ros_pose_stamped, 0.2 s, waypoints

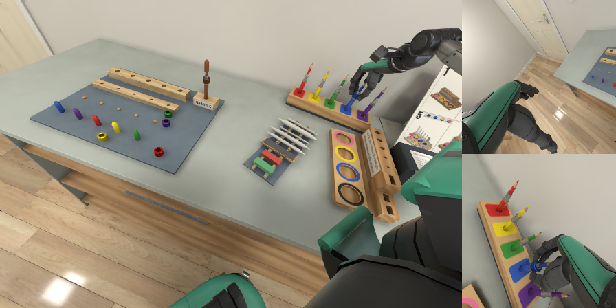R 391 -738 915, -7 -14 -99, 90 -44 0, 22, tips 15 28 124, 24 65 125, 6 66 126, -10 40 62, -22 40 54. L 484 287 1290, 0 0 -100, -95 -30 0, 96, tips 15 12 123, 21 -106 124, 4 -106 125, -13 -107 122, -28 -104 102. Base. Head -32 39. Camera 168 -46 1203, 50 -42 -76, -52 -84 12
right_pose: {position: {x: 0.3906, y: -0.7383, z: 0.9146}, orientation: {x: 0.846, y: 0.527, z: -0.066, w: 0.039}}
right_gripper: {position: 0.0224}
right_thumb: {thumb_x: 0.0150, thumb_y: 0.0282, thumb_z: 0.1243}
right_index: {index_x: 0.0237, index_y: 0.0649, index_z: 0.1253}
right_middle: {middle_x: 0.0061, middle_y: 0.0664, middle_z: 0.1257}
right_ring: {ring_x: -0.0097, ring_y: 0.0397, ring_z: 0.0622}
right_little: {little_x: -0.0218, little_y: 0.0401, little_z: 0.0541}
left_pose: {position: {x: 0.4843, y: 0.2875, z: 1.2898}, orientation: {x: -0.806, y: 0.592, z: 0.000, w: 0.000}}
left_gripper: {position: 0.0960}
left_thumb: {thumb_x: 0.0151, thumb_y: 0.0120, thumb_z: 0.1231}
left_index: {index_x: 0.0211, index_y: -0.1057, index_z: 0.1242}
left_middle: {middle_x: 0.0040, middle_y: -0.1062, middle_z: 0.1253}
left_ring: {ring_x: -0.0125, ring_y: -0.1069, ring_z: 0.1215}
left_little: {little_x: -0.0281, little_y: -0.1044, little_z: 0.1022}
base: {forward: 0.0000, left: 0.0000, turn_left: 0.000}
head: {pan: -0.566, tilt: 0.683}

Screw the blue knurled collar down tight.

right_pose: {position: {x: 0.3894, y: -0.7397, z: 0.9162}, orientation: {x: 0.593, y: 0.802, z: -0.042, w: 0.056}}
right_gripper: {position: 0.0220}
right_thumb: {thumb_x: 0.0149, thumb_y: 0.0284, thumb_z: 0.1243}
right_index: {index_x: 0.0236, index_y: 0.0647, index_z: 0.1256}
right_middle: {middle_x: 0.0061, middle_y: 0.0666, middle_z: 0.1259}
right_ring: {ring_x: -0.0097, ring_y: 0.0397, ring_z: 0.0641}
right_little: {little_x: -0.0212, little_y: 0.0386, little_z: 0.0579}
left_pose: {position: {x: 0.4848, y: 0.2878, z: 1.2893}, orientation: {x: -0.806, y: 0.592, z: 0.000, w: 0.001}}
base: {forward: -0.0003, left: -0.0003, turn_left: 0.000}
head: {pan: -0.567, tilt: 0.666}
